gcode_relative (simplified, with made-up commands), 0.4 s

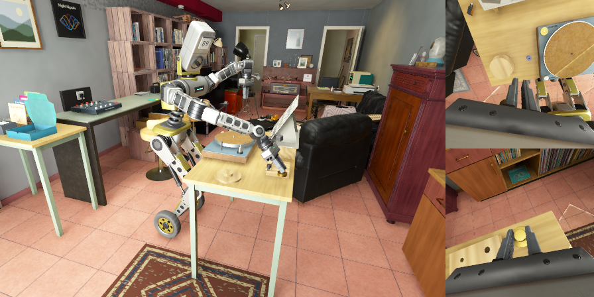R 700 -276 81, 67 -3 -74, -4 -100 0, 23. L 320 269 299, 0 0 -100, -31 -95 0, 9. Base. Camera 837 -1321 581, -36 85 -37, 92 40 2

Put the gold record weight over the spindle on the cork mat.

T1 G91 G1 X-52.8 Y52.5 Z40.4 A0.0 B-0.4 C10.6 S11.0
T2 G91 G1 X0.0 Y0.0 Z0.0 A0.0 B0.0 C0.0 S9.4
